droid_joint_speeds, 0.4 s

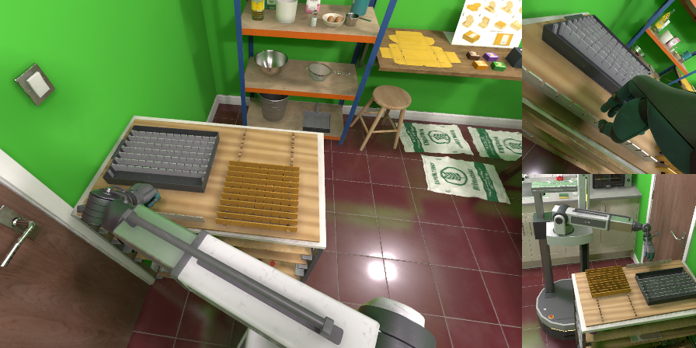R joints -72 86 143 -35 -74 75, 348 617 957, 0 0 -100, 100 7 0, 12, tips 15 34 122, 24 61 123, 6 61 123, -9 32 78, -18 32 70. Torso joints 698. Base. Head 10 53. Camera 25 187 1669, 59 11 -80, 18 -98 0

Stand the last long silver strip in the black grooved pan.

[0.00, -0.06, 0.006, -0.02, 0.03, 0.06, 0.87, 0.000, 0.000, 0.000, 0.000, 0.000, 0.000, 0.000, 0.000, 0.000, 0.000, 0.000, 0.000, 0.000, 0.000, 0.000, 0.000, 0.000, 0.000, 0.000, 0.00, 0.00]
